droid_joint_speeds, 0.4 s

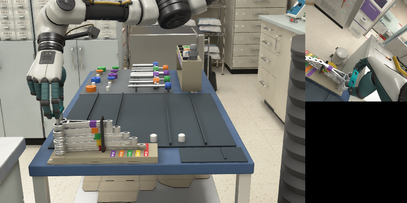R joints 29 63 49 83 -75 -59, 405 -675 129, 0 0 -100, 94 34 0, 50, tips 16 13 124, 24 78 125, 6 78 125, -10 43 56, -22 42 50. Torso joints 425. Base. Camera 1149 -159 426, -89 -33 -31, -34 94 -1

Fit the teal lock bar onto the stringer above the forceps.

[0.00, 0.00, -0.01, 0.00, 0.00, -0.01, 0.63, 0.000, 0.000, 0.000, 0.000, 0.000, 0.000, 0.000, 0.000, 0.000, 0.000, 0.000, 0.000, 0.000, 0.000, 0.000, 0.000, 0.000, 0.000, 0.000]
